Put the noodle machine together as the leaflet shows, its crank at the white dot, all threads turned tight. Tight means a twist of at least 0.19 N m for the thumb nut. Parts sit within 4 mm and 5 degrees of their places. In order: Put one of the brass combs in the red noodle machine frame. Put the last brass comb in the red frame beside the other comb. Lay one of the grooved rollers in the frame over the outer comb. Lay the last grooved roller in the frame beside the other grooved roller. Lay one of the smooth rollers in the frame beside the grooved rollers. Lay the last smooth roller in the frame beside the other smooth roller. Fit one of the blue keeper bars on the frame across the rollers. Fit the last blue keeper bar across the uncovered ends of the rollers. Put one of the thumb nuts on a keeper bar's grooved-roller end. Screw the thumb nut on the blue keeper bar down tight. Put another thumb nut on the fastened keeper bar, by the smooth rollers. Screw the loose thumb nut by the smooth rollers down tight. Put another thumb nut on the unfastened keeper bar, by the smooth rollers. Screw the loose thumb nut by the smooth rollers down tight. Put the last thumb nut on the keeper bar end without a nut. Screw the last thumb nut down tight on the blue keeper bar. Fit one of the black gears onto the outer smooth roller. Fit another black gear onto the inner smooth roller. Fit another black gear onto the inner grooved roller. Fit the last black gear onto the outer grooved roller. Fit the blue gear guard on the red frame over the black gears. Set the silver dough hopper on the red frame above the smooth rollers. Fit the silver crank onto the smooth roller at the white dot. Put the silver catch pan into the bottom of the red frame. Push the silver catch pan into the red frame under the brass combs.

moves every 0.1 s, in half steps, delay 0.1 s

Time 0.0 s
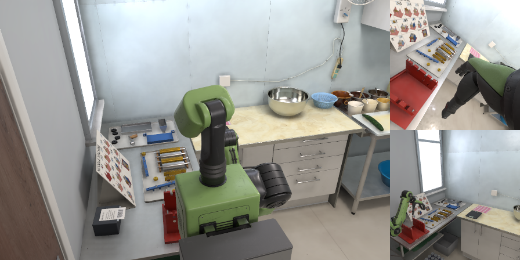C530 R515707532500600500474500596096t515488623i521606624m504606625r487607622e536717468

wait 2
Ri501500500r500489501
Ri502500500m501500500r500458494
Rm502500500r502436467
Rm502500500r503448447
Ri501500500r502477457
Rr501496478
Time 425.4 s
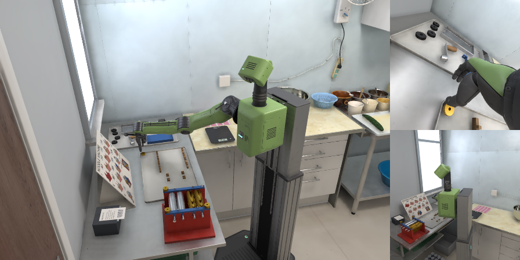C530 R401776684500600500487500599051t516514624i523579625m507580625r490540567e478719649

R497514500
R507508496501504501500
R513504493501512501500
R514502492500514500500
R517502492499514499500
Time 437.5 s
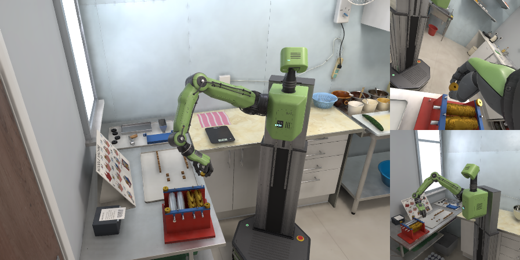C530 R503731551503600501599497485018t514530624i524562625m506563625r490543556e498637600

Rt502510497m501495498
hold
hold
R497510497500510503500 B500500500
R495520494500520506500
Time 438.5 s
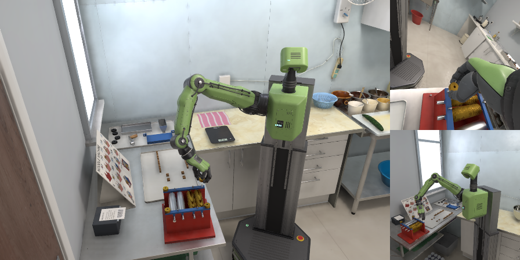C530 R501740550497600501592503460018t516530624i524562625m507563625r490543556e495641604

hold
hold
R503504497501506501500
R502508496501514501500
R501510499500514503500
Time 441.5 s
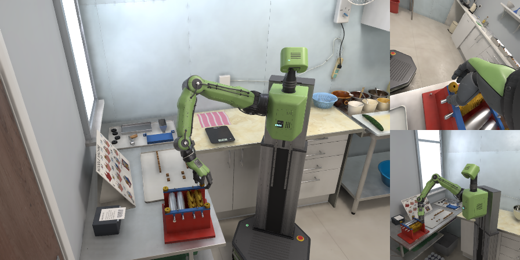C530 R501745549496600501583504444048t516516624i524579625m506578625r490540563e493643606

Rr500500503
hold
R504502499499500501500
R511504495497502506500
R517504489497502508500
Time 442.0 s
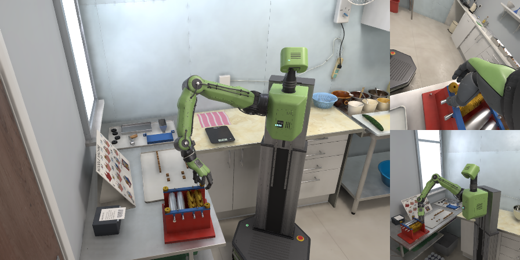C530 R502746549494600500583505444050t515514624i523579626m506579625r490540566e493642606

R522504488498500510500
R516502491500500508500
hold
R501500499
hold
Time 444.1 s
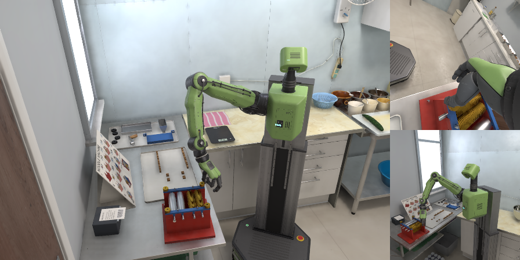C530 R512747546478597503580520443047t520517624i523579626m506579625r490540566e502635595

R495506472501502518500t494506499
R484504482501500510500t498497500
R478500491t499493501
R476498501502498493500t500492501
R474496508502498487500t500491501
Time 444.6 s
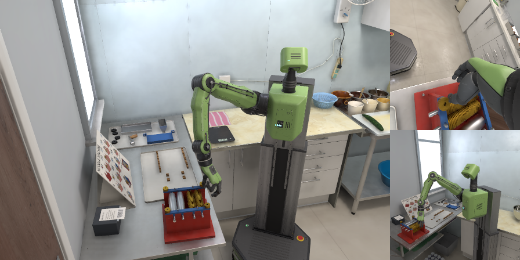C530 R508747541471596505578527444041t514523624i523579626m506579625r490540566e505634589

R478496520495498483500t501488501
R485496531489498480500t503487501
R497494535491500478500t505489501
R513494529494500481500t507493500
R526496514t505499500
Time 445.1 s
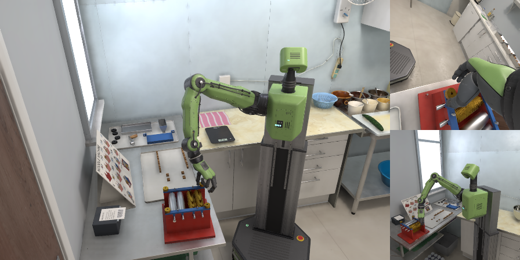C530 R506746547488599499582510443056t515508625i523579626m506579625r490540566e496640603

R530500502500500500500t503501500
R527504491502502511500t501503500
R522506482506502521500t499506500
R514506476511502523500t497508500
R505506470509502522500t495510500
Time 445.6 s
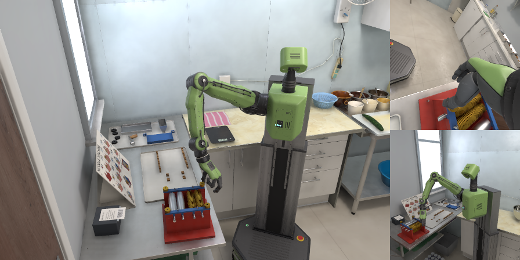C530 R512747546477597503580521443056t522508625i523579626m506579625r490540566e502635594

R492504471502502517500t492509500
R478502477497500511500t490508499
R466500488500498500500t488504499
R467498500505496490500t493499499
R473496515499496484500t495496500
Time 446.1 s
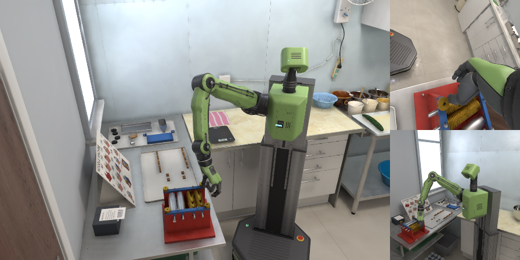C530 R507748541472596506578527444043t512521623i523579626m506579625r490540566e505634589

R482494525492498483500t498494501
R492492529489500480500t501494501
R503494530492500480500t505494501
R516496523495500486500t508496501
R528496512499500493500t510499501
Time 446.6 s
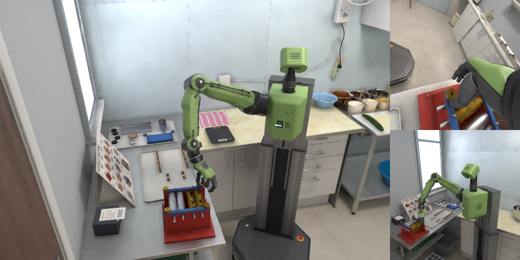C530 R506746547488599498582509443054t508510624i523579626m506579625r490540566e495640604

R534500501501500504500t510503501
R533504491504502516500t508508500
R525506480509502522500t504512500
R515506472513502523500t500513500
R502506470506502521500t497511499
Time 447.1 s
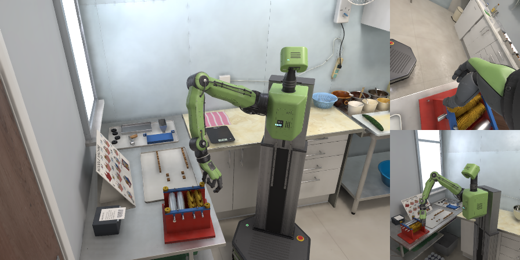C530 R512747545476597505579522443051t523513625i523579626m506579625r490540566e503634593

R488504473497502517500t494508499
R477502484498500507500t492505499
R473500495504498496500t495499500
R473496506503496489500t496494501
R477496516498496486500t497490501
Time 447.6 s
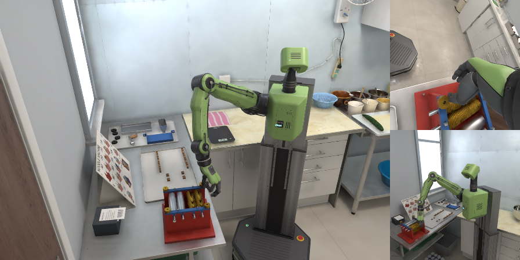C530 R507747541472596506579526444040t514525623i523579626m506579625r490540566e504635590

R484494526491498481500t499488502
R492494532489500480500t502488501
R506496533492502480500t505490501
R522496523496500484500t508494501
R529496508499500496500t507499500
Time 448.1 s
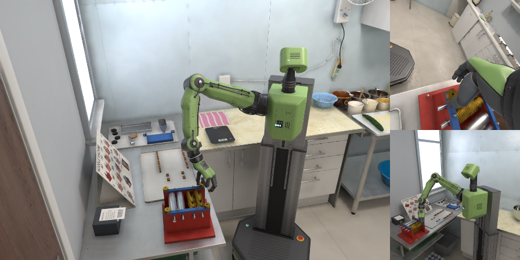C530 R506746548489599498582508443056t513508625i523579626m506579625r490540566e495640604

R530500494501502507500t505503500
R526506484506502519500t502505500
R519508477511500523500t499507500
R508506473508502523500t496509500
R498504472502502520500t494510500
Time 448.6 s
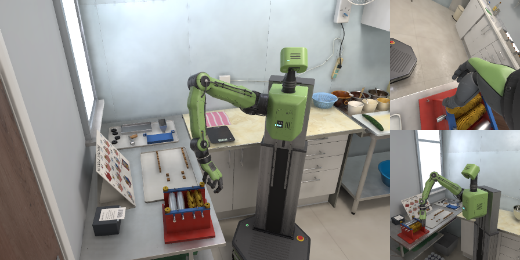C530 R512747545475597504579523443055t524509625i523579626m506579625r490540566e503634592

R482502475501500513500
R472502482t489505499
R468500495500498494500t491500499
R469498507502496487500t492496500
R477496522496496481500t496494500
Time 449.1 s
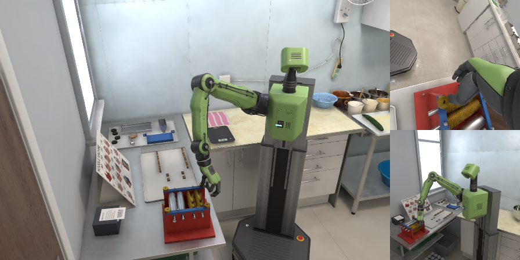C530 R506747541473596505579525444043t511521623i523579626m506579625r490540566e504635590

R486494526489498480500t500493501
R499492528489500480500t503493501
R510494526494500481500t506495501
R522496518t508498501
R531500507t509501500
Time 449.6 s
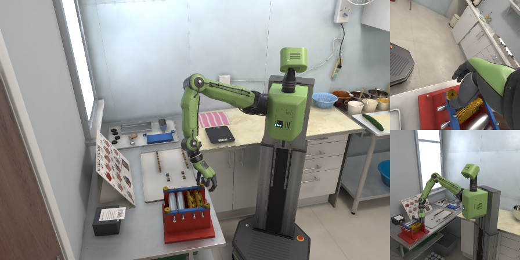C530 R506746547488599498582509444056t509508624i523579626m506579625r490540566e495640604

R533502494504502510500t509506500
R530504483506502521500t507511500
R521506475511502523500t503514500
R508508471512502522500t498513500
R492506471504502519500t495509500
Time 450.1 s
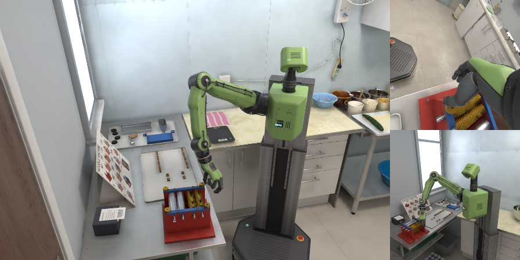C530 R512747544474596506579525444048t523516624i523579626m506579625r490540566e504633591

R482502478495500513500t493505500
R476500492499500501500t495499500
R474498502506498492500t497496500
R476496512500498486500t498492500
R478496520492498483500t500488501
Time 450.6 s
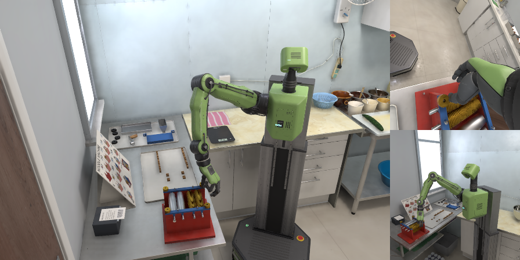C530 R507747541474596506579525444040t513524623i523579626m506579625r490540566e503635591

R486494529489498480500t502487501
R496494531492500480500t504487501
R504498521496500487500t507492501
R505498506
Rt502502500
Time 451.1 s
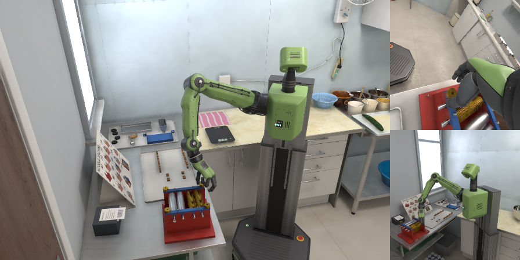C530 R505746547486599499582511444056t516508625i523579626m506579625r490540566e496639602

R503500497500500500500t499505500
Rt499506500
Rt498508500
R510498505499500496500
R519498509499500493500t499508499
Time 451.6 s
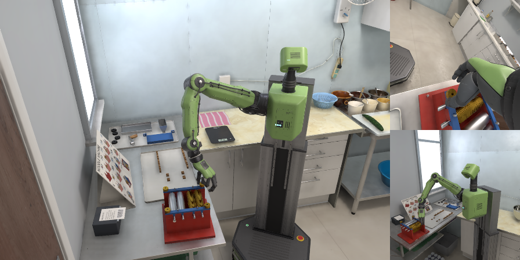C530 R506746547487599499582510443055t514509625i523579626m506579625r490540566e496639603

R527500505499500499500t500510499
R531502498501500507500t502512499
R532504487508500517500t502515499
R526506475511502523500t499517499
R511508468506502524500t497513499
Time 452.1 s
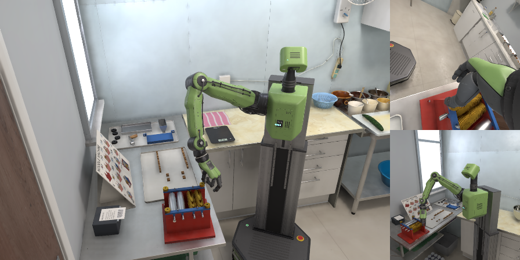C530 R512747546478597503580520443046t518518624i523579626m506579625r490540566e501635595

R497506470501502521500t496505500
R486504483498502513500t499495501
R481500491t500492501
R476500498504498496500
R474498502507496490500t500494500
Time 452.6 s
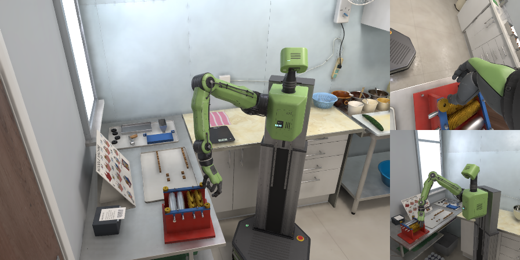C530 R508748541469595504578528443043t515521624i523579626m506579625r490540566e505634588

R475496515502498485500t500491501
R478496526494500481500t501490501
R489494532489500480500t503489501
R500494530491500481500
R507496516495500489500t505497500
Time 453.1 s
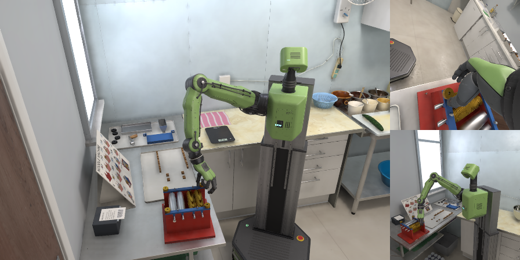C530 R505747546485599500581513443054t514510625i523579626m506579625r490540566e497639601

Rt503501500
Rt500504500
Rt499506500
R501500501t499507500
R510498507499500496500t499508499
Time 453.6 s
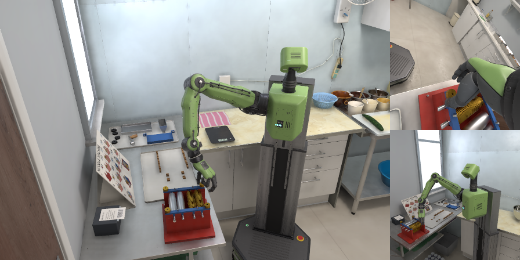C530 R505746547486599499582511443055t516510625i523579626m506579625r490540566e496639602

R519498509499500493500t499508499
R525500504500500500500t500509499
R530502497500500508500t500511499
R530504485505500517500t500513499
R523506475511500523500t497514499
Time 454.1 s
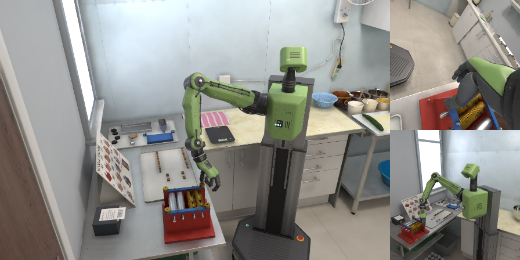C530 R511747547482598500581515443051t518513624i523579626m506579625r490540566e498637599

R511506471508502523500t496510499
R497506470501502521500t494507500
R488504481497500514500t498498501
R481502488t500494501
R478500494503500497500t501493501
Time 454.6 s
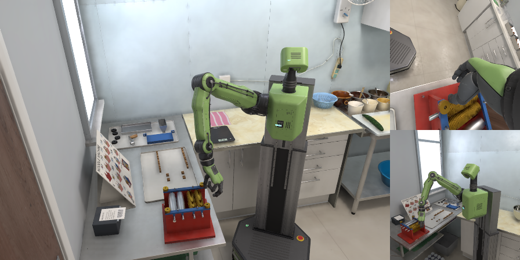C530 R509748541467595503577528443044t514520624i523579626m506579625r490540566e506633588

R476498501510498490500t501494500
R477496513505498485500t502493500
R481496523494498481500t502492500
R489494529491498481500t503493501
R498494527492500483500t505493501
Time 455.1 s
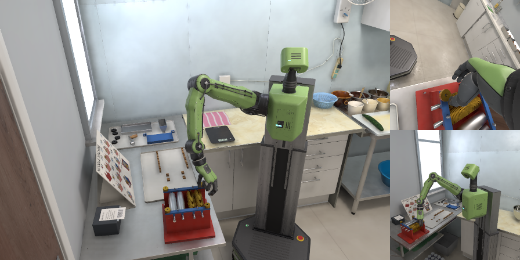C530 R504747544480598502581518444051t511513624i523579626m506579625r490540566e499637597

R504496516t506497501
R506498503497500497500t504500500
Rt502502500
Rt501504500
R499500501501498499500t499500500i500496500m500496501
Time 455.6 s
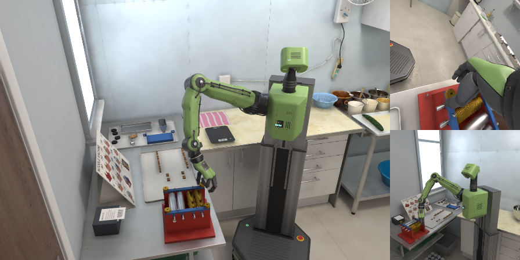C530 R505747546484599499582513444055t517509625i523579626m506579625r490540566e496639601

R496498504501486499500t498500500i500495500
R493498507504470499500i500494500m500495500
R487498509506456497500i500494500m500494500
R484496512506446495500t500509499i500496499m500496498r500500499
R485496511506452495500t500503500i500498500m500497500r500499500
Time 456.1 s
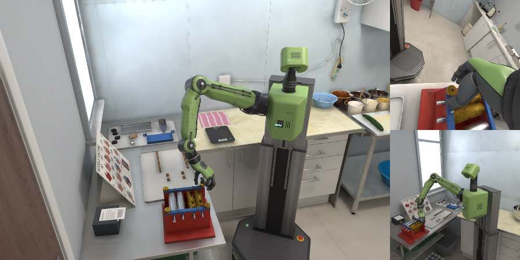C530 R502746548487599498595512472046t515510625i523571626m506571625r490540566e498640596

R490498507504464496500t500505500i500495500m500495500r500500501
R494500503503482497500t499505500m500497501r500500501
Ri500495500m500495500
Rt500506500i500494500m500495500
R501500499500500500500t500506500m500495500
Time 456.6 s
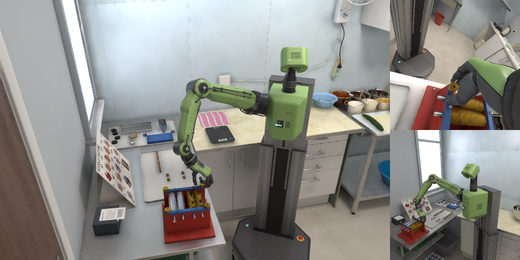C530 R501746549490599499599510488032t515519624i523566626m506565625r490540566e499641592

Rt500506500i500499500m500495500
Rt500506500i500501499m501500500
Rt500506500m500501500
Rt500506500
R500500500t500506500
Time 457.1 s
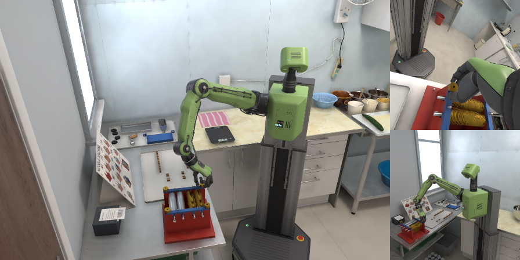C530 R501746549489599499599510488022t515528625i524566625m506564626r490540566e499641592

Rt500505500
Rt500503499m500498499
Rt501514496i499493499m500492497r500500498
Rt503526490i498487496m500487494r500500497
Rt504531487i498484495m499484493
Rr500500497
